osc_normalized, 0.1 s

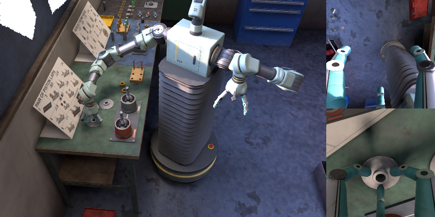R 551 -361 7, 0 0 -100, -86 51 0, 46, tips 0 -31 133, 27 15 133, -27 16 133. L 305 368 385, 0 0 -100, 72 -70 0, 142, tips 0 82 147, 71 -41 147, -71 -41 147. Base. Camera 1303 620 1390, -57 -37 -73, -56 83 2

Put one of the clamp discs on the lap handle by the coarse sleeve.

[0.000, 0.003, -0.004, 0.000, 0.000, 0.000, 0.35, 0.000, 0.000, 0.000, 0.000, 0.000, 0.000, 0.000, 0.000, 0.000, 0.000, 0.000, 0.000, 0.000, 0.000, 0.000, -1.00, 0.000, 0.000, 0.000, 0.000, 0.000, 0.000, 0.000, 0.000, 0.000, 0.000, 0.000, 0.000]
